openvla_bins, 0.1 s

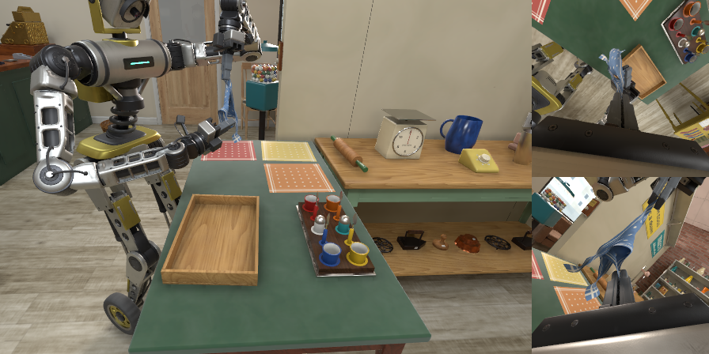R -112 -170 919, 66 -53 54, 29 -48 -83, 2. L -124 -312 891, -12 98 17, 58 20 -79, 2. Base. Camera 543, 4 -89 -46

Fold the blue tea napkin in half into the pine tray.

127 129 126 127 127 128 0 128 128 129 126 129 129 0 128 128 128
